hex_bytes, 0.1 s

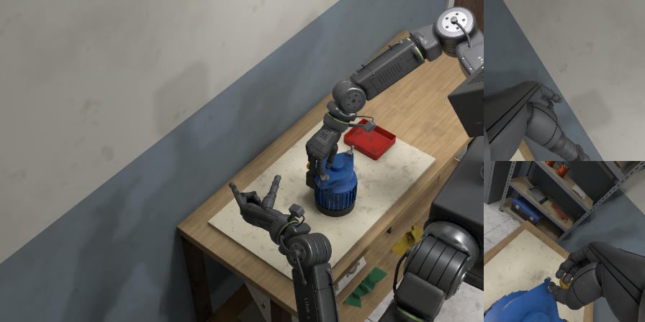R 125 1428 1300, 0 100 0, -74 1 -68, 11, tips 13 27 103, 19 50 104, 5 50 104, -8 34 55, -18 33 49. L -44 1199 1058, -3 -8 100, 99 -16 2, 60, tips 13 11 103, 13 -87 104, 5 -37 62, -9 -34 56, -18 -33 50. Base. Camera 1623, -4 73 68, 100 6 0

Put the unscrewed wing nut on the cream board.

7FD80080780B802856E7D7FD7F47FE800800800800800800800800800800800800800800800800800800413800800800800800800800800800800800800800800800800800800
